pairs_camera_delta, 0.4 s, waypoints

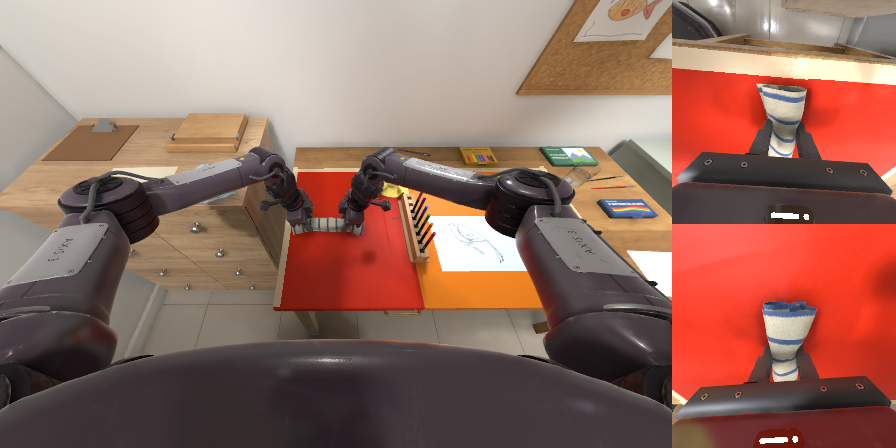R 27 -2 771, -28 49 82, 1 86 -51, 31. L -91 -3 772, 28 49 83, -1 -86 51, 32. Base. Head 0 56. Camera 1410, 0 -56 -83

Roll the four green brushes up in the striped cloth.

R: position x=-1 y=-37 z=+25 rotation rx=+2.6 ry=+0.3 rz=-0.2 grip=-2 | L: position x=-2 y=-37 z=+26 rotation rx=+2.5 ry=+0.1 rz=+0.0 grip=-2 | head pan=-0.1 tilt=+0.0
